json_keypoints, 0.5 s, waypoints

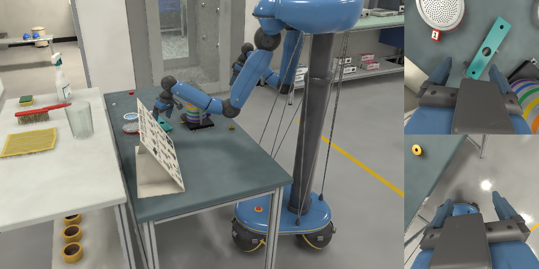R 427 -250 105, 35 5 -94, 13 -99 -1, 93. L 576 349 72, 33 -7 -94, -20 -98 0, 89. Base. Camera -358 1603 822, 42 -77 -48, -88 -47 -2
{"right": {"points": [385.0, -256.0, 217.2, 419.5, -193.6, 105.3, 433.8, -306.1, 104.3]}, "left": {"points": [536.2, 357.5, 185.5, 564.9, 295.8, 72.6, 586.3, 402.8, 72.3]}, "base": [0.0, 0.0, 0.000]}

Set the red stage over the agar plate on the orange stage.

{"right": {"points": [386.2, -254.1, 217.3, 420.0, -193.4, 104.2, 433.9, -305.9, 104.7]}, "left": {"points": [637.9, 431.1, 198.4, 627.8, 380.1, 78.6, 660.3, 478.0, 78.6]}, "base": [0.1, -0.2, 0.000]}
